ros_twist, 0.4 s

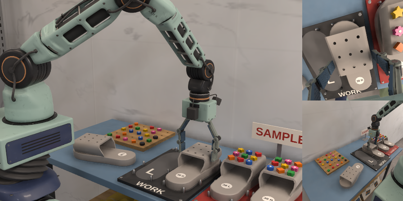R 431 -319 81, -1 0 -100, 1 -100 0, 109. Base. Camera -497 -849 536, 76 60 -25, 61 -79 -1

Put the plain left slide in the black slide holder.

twist: {linear: {x: -0.015, y: 0.060, z: 0.085}, angular: {x: 0.00, y: 0.00, z: 0.29}}
gripper: {position: 0.115}
cmd_vel: {linear: {x: 0.000, y: 0.000}, angular: {z: 0.000}}
